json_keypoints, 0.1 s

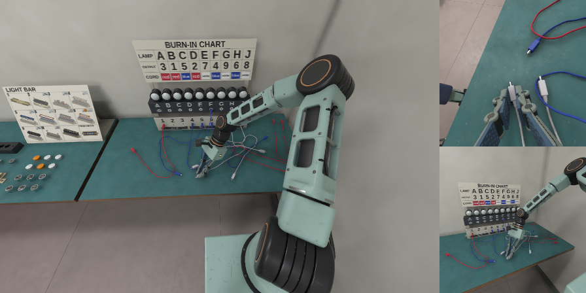R 414 191 25, -25 44 -86, 87 50 0, 11. Camera -3 130 708, 64 -4 -77, -6 -100 0
{"arm": {"points": [443.8, 139.2, 129.1, 400.2, 183.7, 25.3, 427.5, 199.2, 25.3]}}

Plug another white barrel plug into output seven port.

{"arm": {"points": [443.7, 139.2, 133.7, 401.1, 184.2, 29.9, 426.6, 198.8, 29.8]}}
